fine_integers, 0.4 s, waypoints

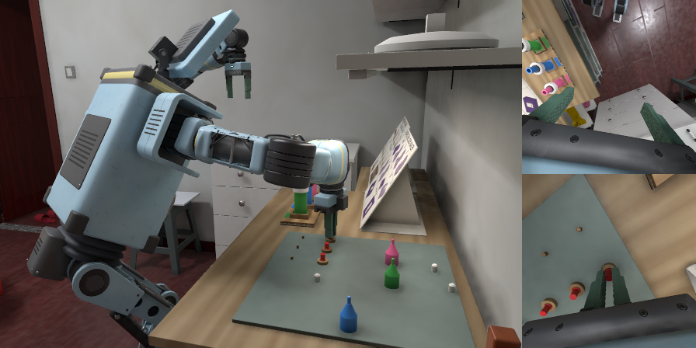R 403 -442 36, 0 0 -100, 96 28 0, 12. L 484 120 402, 0 0 -100, 0 100 0, 110. Base. Camera -384 -1179 476, 58 78 -24, 80 -60 -3
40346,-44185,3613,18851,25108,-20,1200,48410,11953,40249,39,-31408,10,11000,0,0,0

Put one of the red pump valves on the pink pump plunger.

42636,-41395,10104,18209,25593,7,34,48404,11961,40257,41,-31410,9,11000,-4,6,-5
